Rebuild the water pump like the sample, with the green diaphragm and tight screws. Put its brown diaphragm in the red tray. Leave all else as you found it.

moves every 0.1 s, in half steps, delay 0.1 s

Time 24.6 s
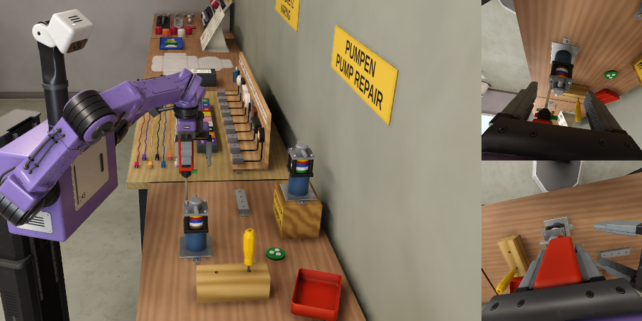C525 R463666600500600499489501599046e417608531 L467681621506583444599500511080e422658720

hold
hold
hold
R501512502
hold
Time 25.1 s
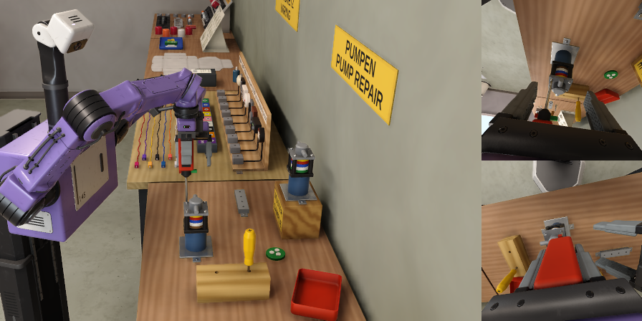C525 R463665600500600499489501599046e417608531 L467681621506583444599500511080e422658720

hold
hold
hold
hold
hold
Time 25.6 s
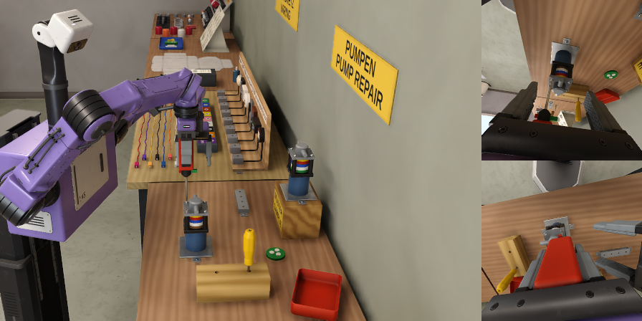C525 R463665600500600499489501599046e416607531 L467681621506583444599500511080e422658720

R501514502
hold
R501514502
R500512500
R500500500
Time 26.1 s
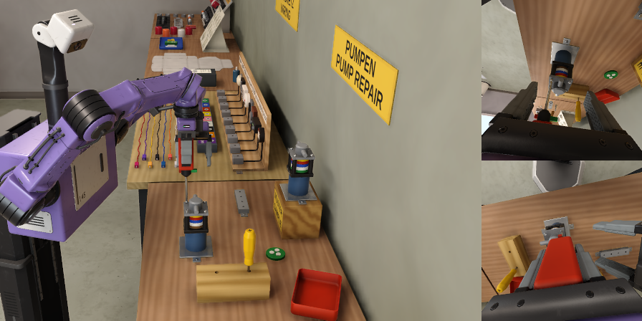C525 R463665600500600499489501599046e416607531 L467681621506583444599500511080e422658720

R504486501
R520466503
R538452506e511510526
R560468507e526524538
R571496509e535536541
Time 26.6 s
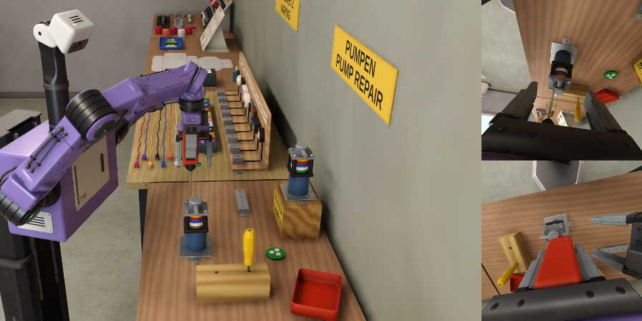C525 R467659600499600500489500599046e417608533 L467681621506583444599500511080e422658720

R557522505
R530530502
R506524500
hold
hold
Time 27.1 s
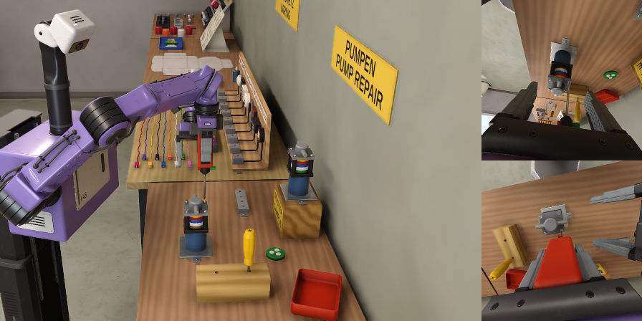C525 R476664601499600500489500599046e422613538 L467681621506583444599500511080e422658720

hold
hold
R500506500
R499514498
R499520498
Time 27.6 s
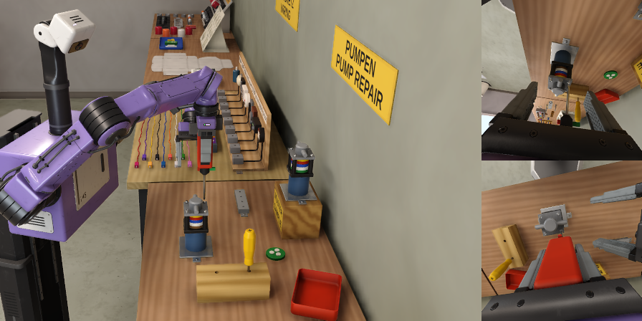C525 R476664602499600500489500599046e422613538 L467681621506583444599500511080e422658720

R499520498
R500514500500500500500
R501514502
hold
hold
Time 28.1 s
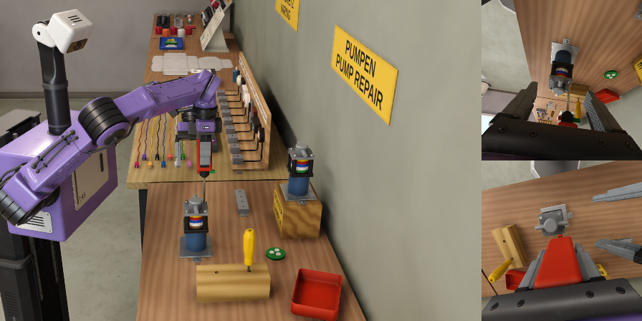C525 R476666601499600499489501599046e422614537 L467681621506583444599500511080e422658720

hold
hold
hold
hold
hold
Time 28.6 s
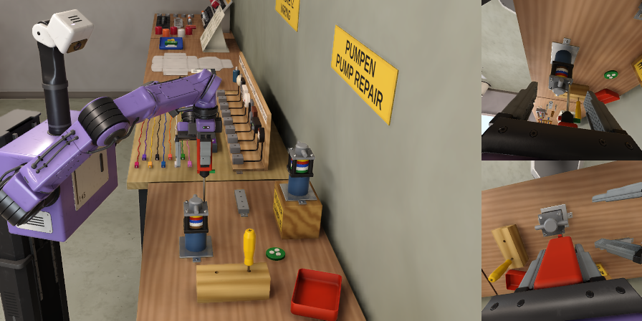C525 R476666601500600499489501599046e422614538 L467681621506583444599500511080e422659720

hold
R500512500
hold
hold
hold
